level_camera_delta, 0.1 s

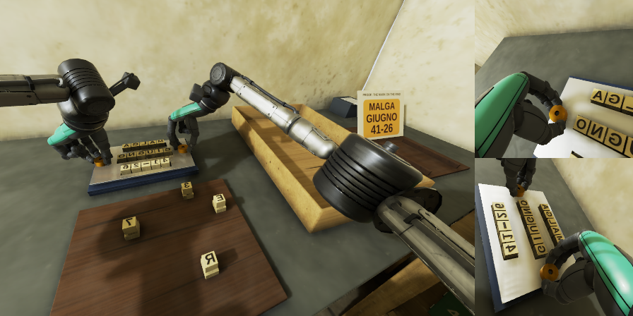R -130 287 446, -6 99 -13, -94 -1 34, 22, tips 15 26 124, 24 64 125, 6 64 125, -10 40 65, -21 39 58. L -308 285 362, 4 99 13, 95 0 -31, 22, tips 15 -29 124, 24 -65 126, 6 -65 125, -10 -40 64, -21 -40 57. Base. Head -13 14. Camera 328, 5 58 82, 100 -9 0

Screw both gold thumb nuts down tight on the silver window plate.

R501501501500515500484t503528490i498486495m499488495r500500497l500500498 L500500500500514500485t503472490i497517495m500513495r500500497l501500498 B500500500 E500500
